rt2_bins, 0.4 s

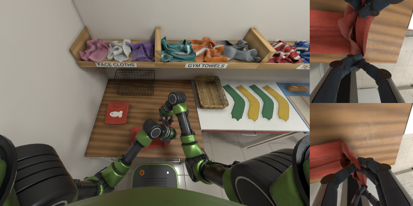R 425 -91 933, -17 -18 -97, -2 -98 19, 0, tips 0 -15 143, 12 0 145, -12 -3 145. L 314 -92 934, 6 -15 -99, -2 -99 15, 0, tips 0 -3 142, 12 -6 147, -12 -15 144. Base. Head 0 57. Camera 102 -1 1680, 54 0 -84, 0 -100 0

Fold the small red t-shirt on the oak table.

0 128 157 136 121 128 128 255 128 128 128 128 128 128 128 128 128 129 158 136 123 130 127 255 128 128 128 128 128 128 128 128 128 128 128 128 128 128
